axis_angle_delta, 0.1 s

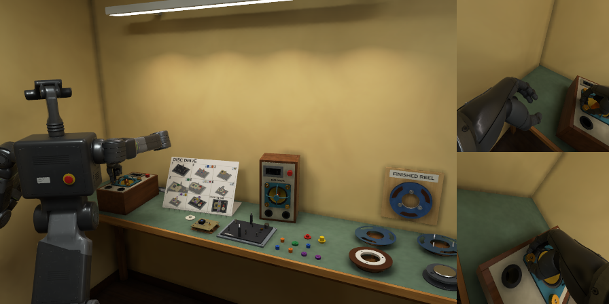R 464 -79 151, 0 1 -100, 100 9 0, 13, tips 11 35 123, 25 61 125, 6 63 125, -10 40 61, -21 40 55. L 403 131 221, 25 -66 -71, -94 -35 0, 29, tips 15 -25 124, 24 -68 125, 6 -69 126, -10 -40 66, -21 -39 60. Base. Camera -1505 -610 836, 96 -7 -26, -8 -100 -2

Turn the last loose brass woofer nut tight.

right position: 0.1 -0.1 0.0; rotation: -0.04 -0.01 -1.00 14.0; gripper: 0.0; thumb: 0.9 2.7 -1.2; index: -0.3 -1.4 -0.6; middle: -0.1 -1.3 -0.6; ring: 0.0 0.0 -0.3; little: 0.0 0.0 -0.2
left position: 0.0 0.0 0.0; rotation: 0.77 -0.59 -0.26 0.1; gripper: 2.9; thumb: 0.0 0.1 0.0; middle: 0.0 0.0 0.0; ring: 0.0 0.0 -0.1; little: 0.0 0.0 0.0
base: 0.0 0.0 0.0
